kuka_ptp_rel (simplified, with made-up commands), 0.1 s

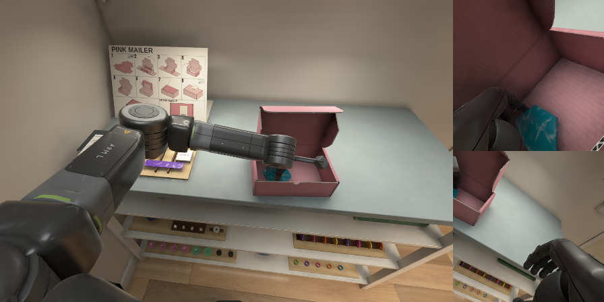R joints 76 94 -66 135 73 -61 38, 369 -328 1051, 8 2 -100, 98 17 8, 44, tips 15 17 124, 21 77 126, 4 76 125, -12 77 122, -27 79 109. L joints 80 22 -97 93 41 -75 88, 534 44 878, 0 0 -100, -99 -11 0, 59, tips 15 6 125, 15 -91 126, 7 -45 62, -10 -43 56, -22 -42 51. Torso joints 318. Base. Head 23 44. Camera 79 30 1412, 65 28 -71, 38 -92 -1

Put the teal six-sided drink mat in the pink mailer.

R: GRIP(44.7)
L: GRIP(59.9)
L: SET_thumb({thumb_x 0.0, thumb_y 1.6, thumb_z -0.2})
L: SET_index({index_x -0.1, index_y -1.3, index_z 0.0})
